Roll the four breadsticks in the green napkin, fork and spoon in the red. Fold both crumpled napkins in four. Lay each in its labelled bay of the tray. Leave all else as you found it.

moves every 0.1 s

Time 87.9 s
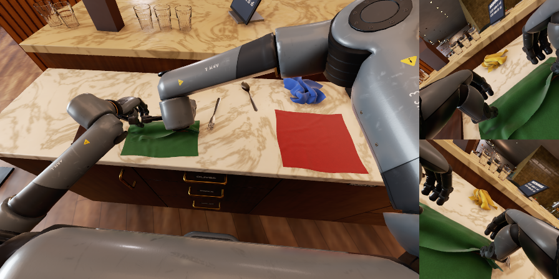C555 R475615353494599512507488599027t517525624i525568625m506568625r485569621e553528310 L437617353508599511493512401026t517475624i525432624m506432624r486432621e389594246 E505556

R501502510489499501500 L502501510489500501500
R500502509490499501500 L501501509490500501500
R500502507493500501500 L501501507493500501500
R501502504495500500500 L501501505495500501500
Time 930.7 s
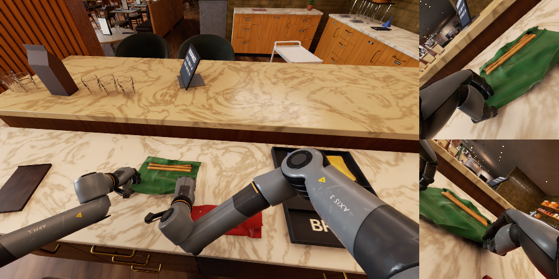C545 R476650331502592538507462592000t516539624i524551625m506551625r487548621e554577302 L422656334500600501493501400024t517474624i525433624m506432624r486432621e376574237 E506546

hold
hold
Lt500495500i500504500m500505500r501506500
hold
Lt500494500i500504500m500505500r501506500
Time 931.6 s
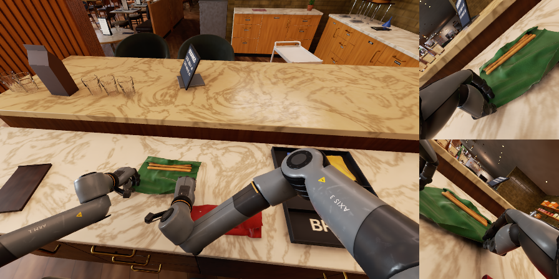C545 R476650331502592538507462592000t516539624i524551625m506551625r487548621e554577302 L422656334500600501493501400010t516467624i525440625m506442625r487444621e376574238 E506546

Lt500493499i500505500m500505500r501506500
Li500505500m500505500
Lt501495500i500505500m500505500r500505500
Lt501496500i499506500m500505500
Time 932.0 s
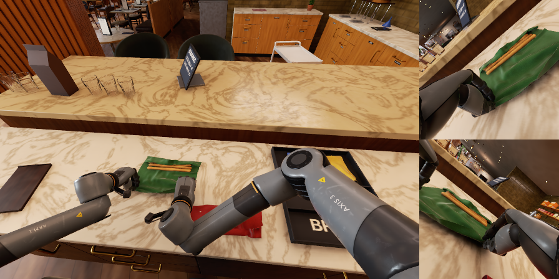C545 R476650331502592538507462592000t516539624i524551625m506551625r487548621e554577302 L422656334500600501493501400000t516461624i524446625m506448625r487451621e376574238 E506546

Lt501495500i499506499m500505500
Lt500495500i499506499
Lt500494500r500501500
Lt501493498i500504499m500503499
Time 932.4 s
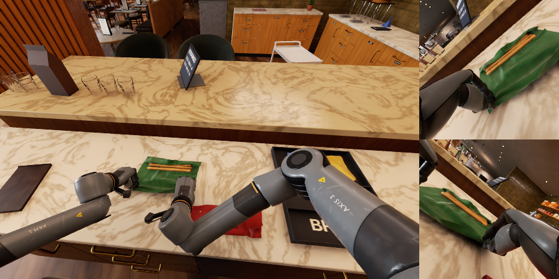C545 R476650331502592538507462592000t516539624i524551625m506551625r487548621e554577302 L422656334500600501493501400000t516459625i524449625m506451625r487452621e376574238 E506546

Lt502483493i499510496m500506497
Lt504473488i499516493m500509495
Lt504472487i499518492
hold
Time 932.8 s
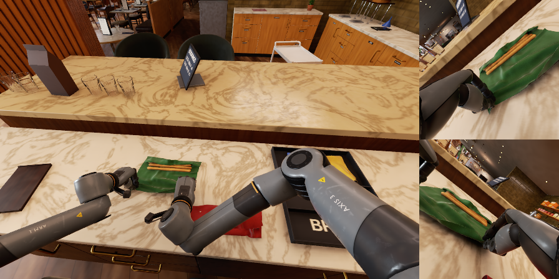C545 R476650331502592538507462592000t516539624i524551625m506551625r487548621e554577302 L422656334500600501493501400000t516457624i524450625m506452625r487453621e376574237 E506546

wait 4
R500499500 L500499500
R500498501499500500500 L500498500501500500500
R500497501498500500500 L500495501
R500496501498500500500 L500492501
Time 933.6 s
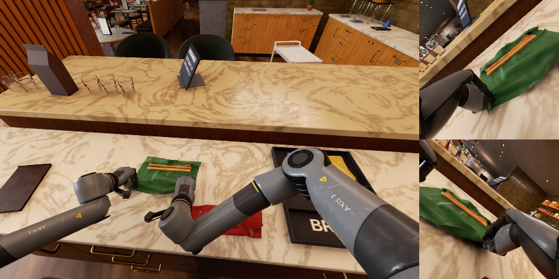C545 R476650331502593537507463593000t516539624i524551625m506551625r487548621e555577302 L422655334500600502493502400000t516456624i524450625m506452625r487453621e376574237 E506546

R500495501498500500500 L501490501501500500500
R500494502497500500500 L501490501
R501495502497500500500 L500490501501500500500
R501495501497500500500 L500491501501500500500t501501500i500500499m500497500r500496500
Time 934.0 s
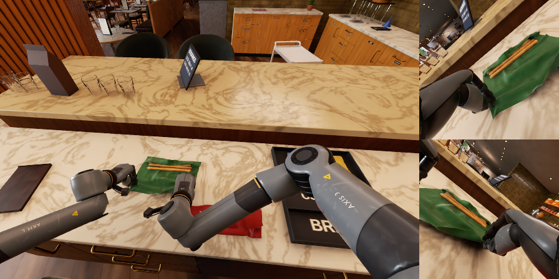C545 R476648332502594533507467594000t516539624i524551625m506551625r487548621e556575302 L422651335500600503493503400000t516456624i524450625m506452625r487453621e375571237 E506546

R500495501497500500500 L501492501501500500500i500499500e498492502
R500495501498500500500 L501492502501500500500
R500497501498500500500 L500493501t501495498i500503498m500500499
R500498501 L500495500501500500500i500504498
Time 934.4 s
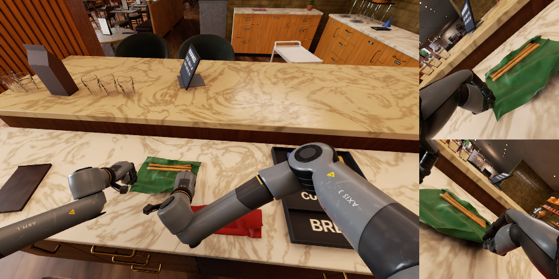C545 R476646332502595530507470595000t516539624i524551625m506551625r487548621e557574303 L422647335500600505493505400000t516458624i524447625m506450625r487449621e375568237 E506546

Lt501497499i500503499
Lt501496499
L500500500i500504499
Lt500497499i500503499
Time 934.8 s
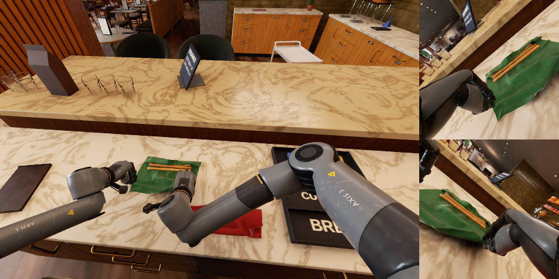C545 R476646332502596530507470595000t516539624i524551625m506551625r487548621e557574303 L422647335500600505493505400000t517457623i524447625m506449624r487449621e375568237 E506546

Lt500498499
Li500502499
hold
Lt500497499i500503499
hold
Lt500498499i500502499m500499500r500499500
Lt500504500i500496500m500494500r499494500
L501501500t500513500i501488500m500490500r499490500
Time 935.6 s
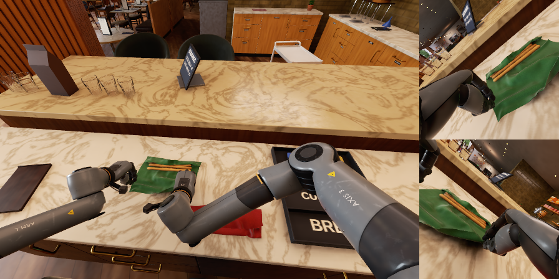C545 R476646332502595530507470595000t516539624i524551625m506551625r487548621e557574303 L422647335500600505493505400000t516459623i524445625m506446624r487446621e375568237 E506546

L501502501499500500500t500516500i501490499m500486500r499486500
L501503501i501489500m500489500r499489500
L501503501499500500500
L501503500
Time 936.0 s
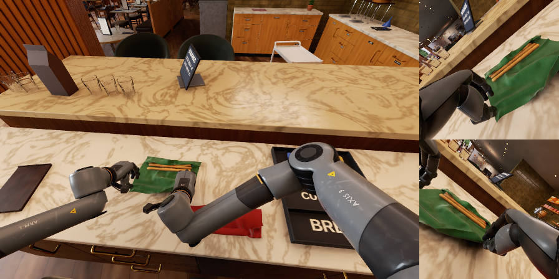C545 R476646332502595530507470595000t516539624i524551625m506551625r487548621e557574303 L422648336500600504493504400024t516474623i525433625m506434624r486433621e375569238 E506546

L501503500499500500500i500499500
L502504501t501500501
L502504501
L501504500
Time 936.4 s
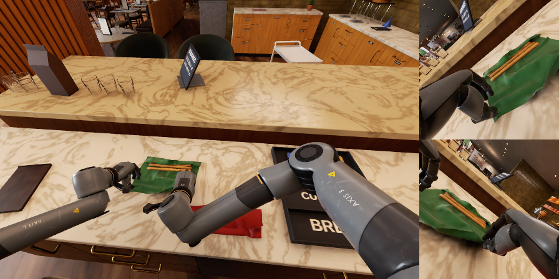C545 R476646332502595530507470595000t516539624i524551625m506551625r487548621e557574303 L423650336500600503493503400024t517474624i525433625m506433624r486433621e375570239 E506546

L501504500
L501504500
L500504500
L500504501
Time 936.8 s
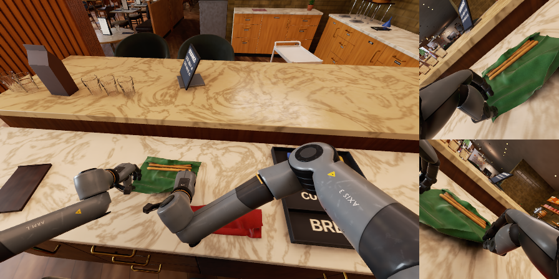C545 R476646332502595530507470595000t516539624i524551625m506551625r487548621e557574303 L423652336500600503493503400024t517474624i525433625m506433624r486433621e376572239 E506546

L501505501
L501505500
L500505500
L500506500
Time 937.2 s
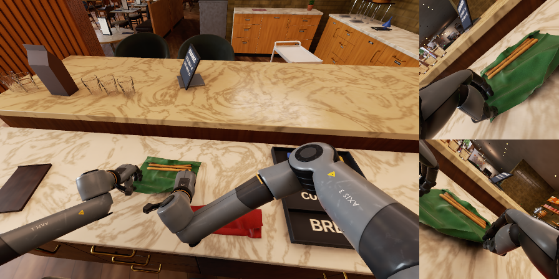C545 R476646332502595530507470595000t516539624i524551625m506551625r487548621e557574303 L423654336500600503493503400024t517474624i525433625m506433624r486433621e376574239 E506546

L500506500
L500505500499500500500
L500503500
L500502500
hold
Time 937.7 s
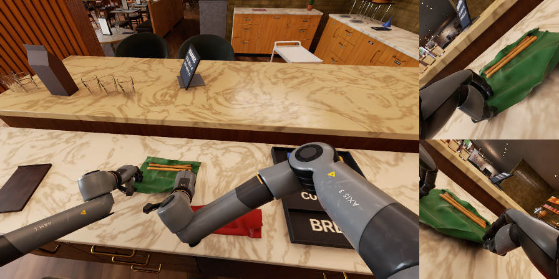C545 R476646332502595530507470595000t516539624i524551625m506551625r487548621e557574303 L423656336500600502492502400024t517474624i525433625m506433624r486433621e377575239 E506546

hold
Lt500495500i500504500m500504501r500504500
Lt500494500i500505500r500505500
L500502500m500505500
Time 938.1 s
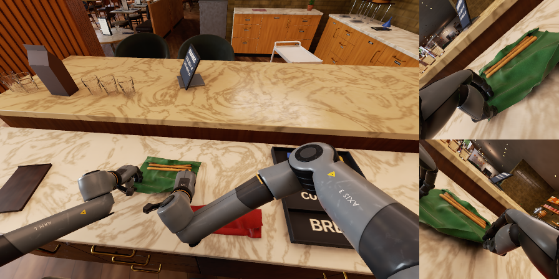C545 R476646332502595530507470595000t516539624i524551625m506551625r487548621e557574303 L423656336500600502492502400019t517472624i525436625m506436625r486436621e377575239 E506546

Lt500493500i500505500m500506500r500505500
Lt500494500i500505500m500506500r500505500
R500500501 Lt500493499i500505500m500505500r500505500
Lt501492499i500505500m500506500r500505500
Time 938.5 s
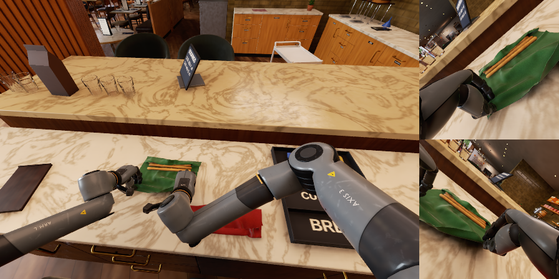C545 R476645332502595530507470595000t516539624i524551625m506551625r487548621e557574303 L423656336500600502492502400009t516467624i525441625m506442625r486441621e377575240 E506546

Li500505500m500506500r500505500
Lt500494500i499505500m500506500r500505500
Lt500495500i499506500m500506500r500505500
Lt500495500i499506500r500505500
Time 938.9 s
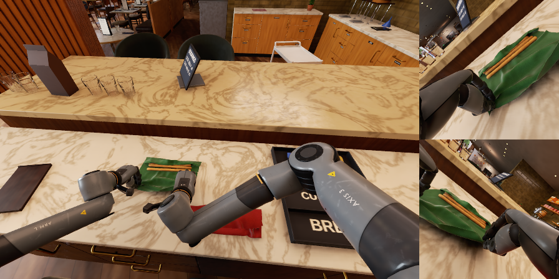C545 R476645332502595530507470595000t516539624i524551625m506551625r487548621e557574303 L423656336500600502492502400000t517460624i524447625m506449625r487447621e377576239 E506546

Lt500493499i499506498m500503499r500505500
Lt501489497i499506498m500504498
Lt503480492i499511496m500507496
Lt504471487i499517493m500509495
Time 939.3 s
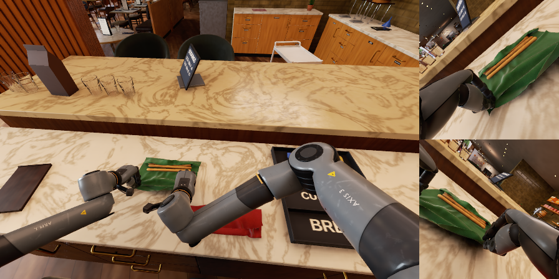C545 R476645332502595530507470595000t516539624i524551625m506551625r487548621e557574303 L423656336500600502492502400000t516459624i524449625m506451625r487452621e377576239 E506546

Lm500509495
hold
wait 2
L500501499
L500500499501500500500
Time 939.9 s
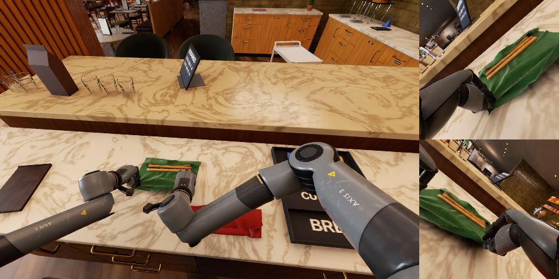C545 R476645332502595530507470595000t516539624i524551625m506551625r487548621e557574303 L423656336500600503492503400000t515457624i524450625m506451625r487452621e377576239 E506546

L500498500
L500497500501500500500
L500496499502500500500
L500496499
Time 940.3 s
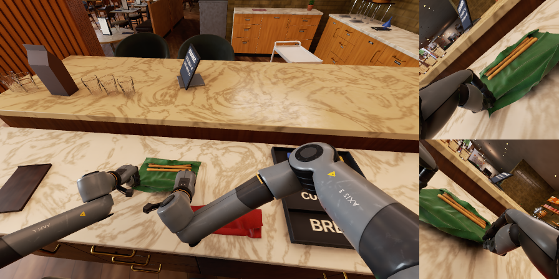C545 R476645332502596530507470595000t516539624i524551625m506551625r487548621e557574303 L423655336500600505492505400000t515456624i524450625m506452625r487452621e377576238 E506546

L500495500501500500500
L500495500502500500500
L500496500
L500497499501500499500
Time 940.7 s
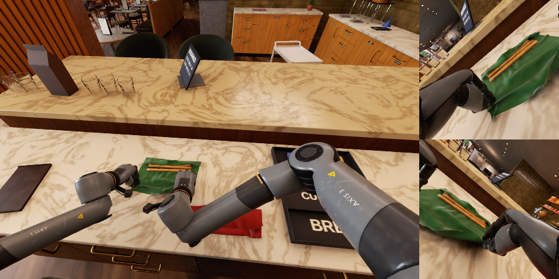C545 R476645332502595530507470595000t516539624i524551625m506551625r487548621e557574303 L423653336500600507492507401000t515456624i524450625m506452625r487452621e377575236 E506546

L500497500501500499500t501501500i500499500m500497500r500496500
L501497500501500500500
Li500499500
hold
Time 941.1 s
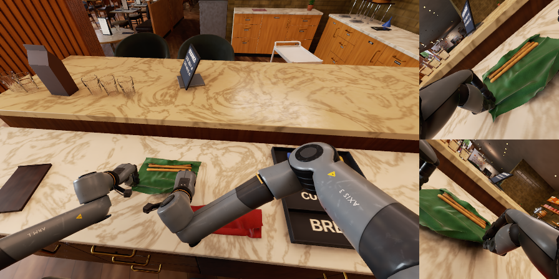C545 R476645332502595530507470595000t516539624i524551625m506551625r487548621e557574303 L423652336501600508493508401000t515460624i524450625m506449625r487448621e377575236 E506546

hold
hold
hold
Lt501498499i500498500
hold
hold
Lt501497499
Li500498500
Lt501496499m500501499
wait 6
Li500497500
Lt501497499i500497500
Li500497500
Li500497500
Li500497500
Lt501496499i500498500
hold
Li500497500
Li500497500
Lt501497499i500497500
Li500497500
Li500497500
Li500497500
Lt501496499i500497500
Li500497500
Li500497500
Li500497500
Li500497500
Lt501497499i500497500
Li500497500
Li500497500
Li500497500
Lt501496499i500497500
Li500497500
Li500497500
Li500497500
Lt501497499i500497500
Li500497500
Li500497500
Li500497500
Li500497500
L500499500501500500500i500497500
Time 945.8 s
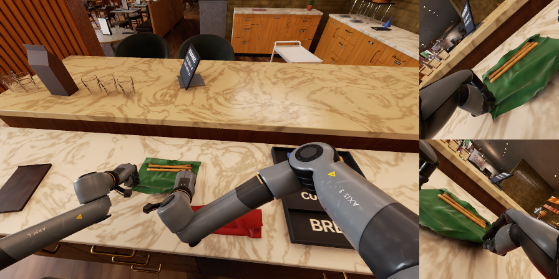C545 R476645332502595530507470595000t516539624i524551625m506551625r487548621e557574303 L423652336501600508492508401000t515461623i524451624m506449624r487448621e377575236 E506546

L500498500502500500500i500497500
L500498500503500500500i500497500
L500497501503500500500i500497500
L500495501504500500500i500497500
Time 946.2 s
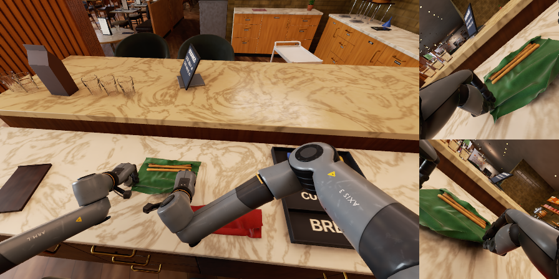C545 R476645332502595530507470595000t516539624i524551625m506551625r487548621e557574303 L423650337501599512493512401000t515461623i524451624m506449624r487448621e377576234 E506546

L500495501505500499500i500497500
L501495501505500499500i500497500
L501495502505500500500i500497500
L500495502505500500500i500497500
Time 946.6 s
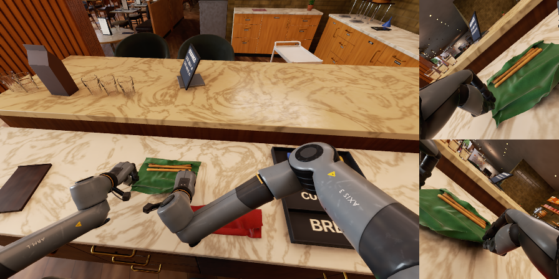C545 R476645332502595530507470595000t516539624i524551625m506551625r487548621e557574303 L424648338501598520493520402000t515461623i524451624m506449624r487448621e379579230 E506546

L500496501505500499500i500497500
L500497500i500497500
L500498500502500500500i500497500
L500498501502500500500i500497500
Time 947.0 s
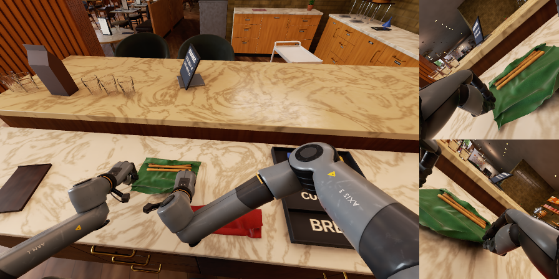C545 R476645332502595530507470595000t516539624i524551625m506551625r487548621e557574303 L423647338502597524493524403000t515461623i524451624m506449624r487448621e380581227 E506546

Li500497500
Li500497500
Li500497500
Li500497500
Li500497500
Li500497500
Li500497500
Li500497500
Li500497500
Lt501497498i500497500
Li500497500
Lt501496499i500497500m500501500
Li500497500
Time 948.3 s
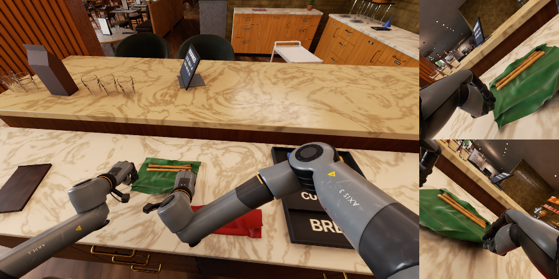C545 R476645332502595530507470595000t516539624i524551625m506551625r487548621e557574303 L423647338502597525493525403000t515461623i524451624m506449624r487448621e380582226 E506546

L500500500499500500500t500499500i501491502m500497501r500497500
L500501500498500500500t500510500i501484502m500492500r499492500
L501501500496500501500t500520500i502477501m500482500r498481501
L501501500495500501500t501520500i502481499m500480500r499485500
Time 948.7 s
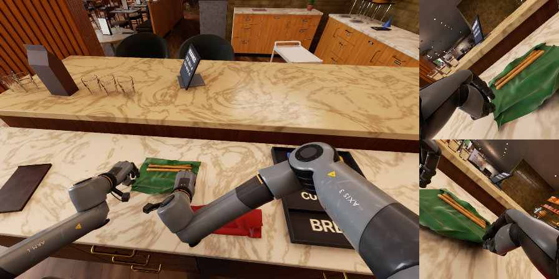C545 R476645332502595530507470595000t516539624i524551625m506551625r487548621e557574303 L423647338502598522493522403013t515469623i525438626m506441624r486440621e379580229 E506546

L501501501494500500500i501487499m500486500r499491499
L501501501493500500500t501505500r499494499e492483518
L500502500493500501500t501501500i500499499
L500502500494500501500
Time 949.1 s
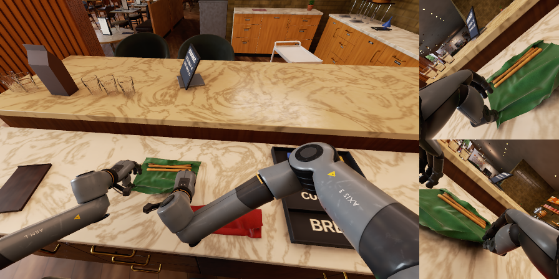C545 R476645332502595530507470595000t516539624i524551625m506551625r487548621e557574303 L424648338501599512493512401038t516481623i526425625m506427624r485428621e376574235 E506546

L500503500494500501500t500499500
L500503500495500501500t500499500
L500503500496500500500
L500503500497500500500t501499500i500501500
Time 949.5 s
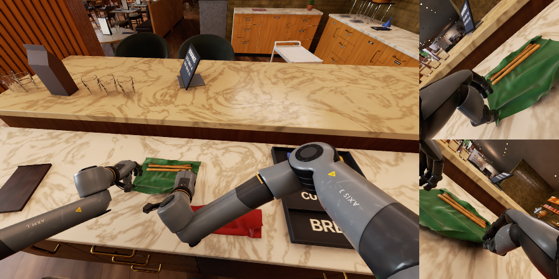C545 R476645332502595530507470595000t516539624i524551625m506551625r487548621e557574303 L424649338500600505493505400037t516481623i526426624m506427624r485427621e376571240 E506546

L500504500498500500500
L500504500498500500500
L500504500
L500504500
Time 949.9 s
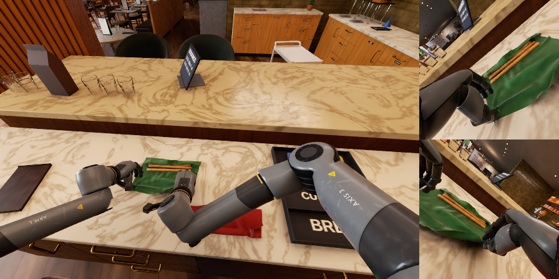C545 R476645332502595530507470595000t516539624i524551625m506551625r487548621e557574303 L424651338500600502493502400036t517480623i526427624m506427624r485427621e376572241 E506546

L501505499
L501505499
L500505500
L500506500
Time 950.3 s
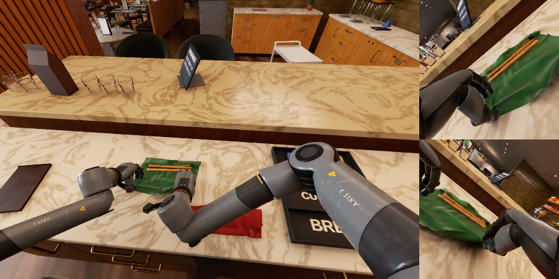C545 R476645332502595530507470595000t516539624i524551625m506551625r487548621e557574303 L424653337500600502493502400036t517480623i526427624m506427624r485427621e376574241 E506546

L500506500
L500506500
L500505499
L500504499
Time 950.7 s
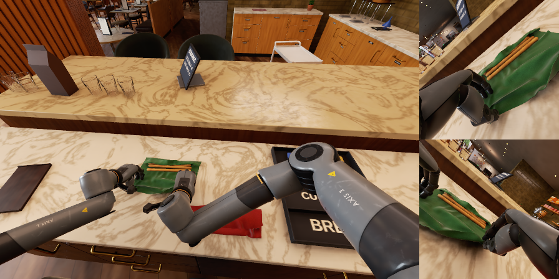C545 R476645332502595530507470595000t516539624i524551625m506551625r487548621e557574303 L424656337500600502492502400036t517480623i526427624m506427624r485427621e377576241 E506546

hold
Lt500500501
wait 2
Lt501499500m500501500r500501500
Lt500495500i500504500m500505500r500504500
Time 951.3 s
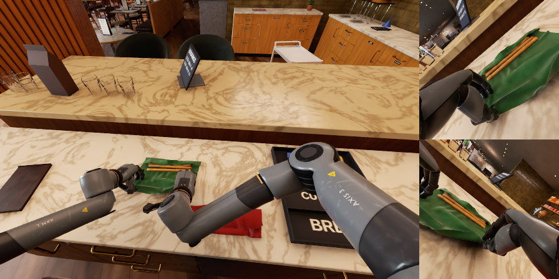C545 R476645332502595530507470595000t516539624i524551625m506551625r487548621e557574303 L424656338500600502492502400035t516479624i526427624m506427624r485427621e377576241 E506546

hold
Lt500495500i500504500m500505500r500504500
Lt501494500i500504500m500505500r500504500
R500500501 Lt501494500i500504500m500505500r500504500
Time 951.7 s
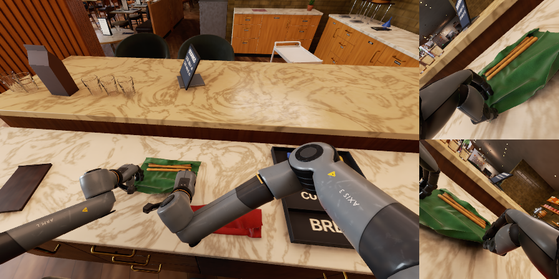C545 R476645332502595530507470595000t516539624i524551625m506551625r487548621e557574303 L424656338500600502492502400028t516477624i525431624m506433625r485431621e377576241 E506546

Lt501494500i500504500m500505500r500504500
Lt501494499i500504500m500505500r500504500
Lt500493499i500504500m500505500r500504500
Li500504500m500505500r500504500
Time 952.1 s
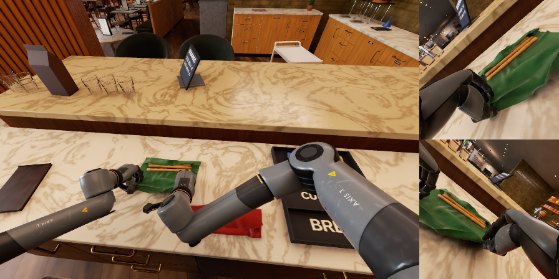C545 R476645332502595530507470595000t516539624i524551625m506551625r487548621e557574303 L424656338500600502492502400017t517472624i525437625m506440625r486437621e377576241 E506546

Lt500495500i500504500m500505500r500504500
Lt501496500i500505500m500505500r500504500
Lt501495500i500505500m500505500r500504500
Lt501495500i500505500m500505500r500504500
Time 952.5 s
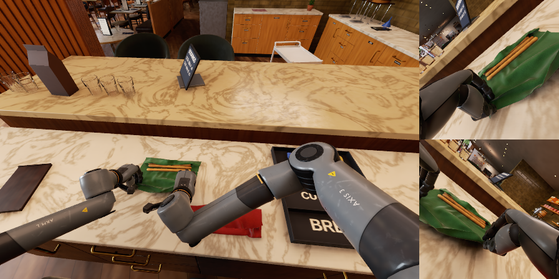C545 R476645332502595530507470595000t516539624i524551625m506551625r487548621e557574303 L424656338500600502492502400007t516468624i524442625m506446625r486442621e377576241 E506546

Lt500495500i500505500m500505500r500504500
Lt500494500i500505500m500505500r500505500
Lt500494500i499505500r500505500
Lt501493499i500505499r500505500
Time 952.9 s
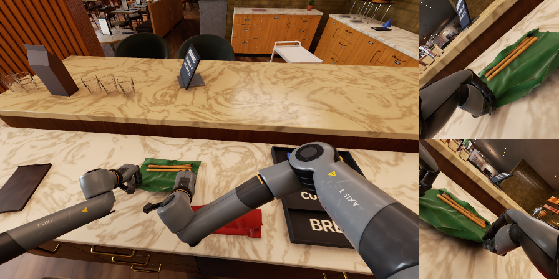C545 R476645332502595530507470595000t516539624i524551625m506551625r487548621e557574303 L424656338500600502492502400000t516464624i524448625m506451625r487447621e377576241 E506546

Lt501492499i500505499m500502499r500505500
Lt501495499i500502500
Lt502484495i499509497m500506497
Lt504473489i499515494m500509496
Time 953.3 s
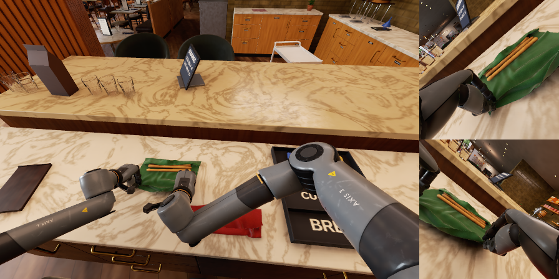C545 R476645332502595530507470595000t516539624i524551625m506551625r487548621e557574303 L424656338500600502492502400000t516463625i524450625m506451625r487452621e377576241 E506546

Lt505467485i499518492m500510494
hold
hold
hold
hold
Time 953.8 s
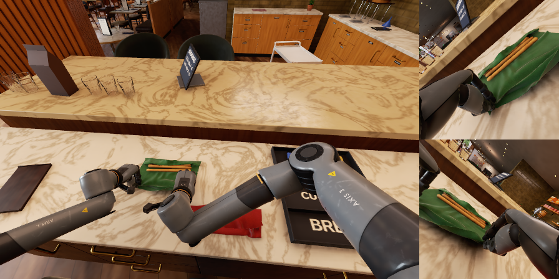C545 R476645332502595530507470595000t516539624i524551625m506551625r487548621e557574303 L424656338500600502492502400000t515462624i524451624m506450625r487452621e377576241 E506546

hold
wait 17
L499502500
L499500500501500500500
R500499501 L499498500502500500500
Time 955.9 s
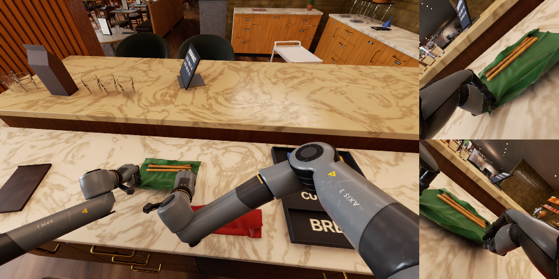C545 R476645332502596530507470595000t516539624i524551625m506551625r487548621e557574303 L424655337500600503492503400000t515462624i524451624m506450625r487452621e377576240 E506546

R500498501 L499495500502500500500
R501497501 L500493500503500500500
R501497501 L501491501503500500500
R501497501 L501492501504500500500
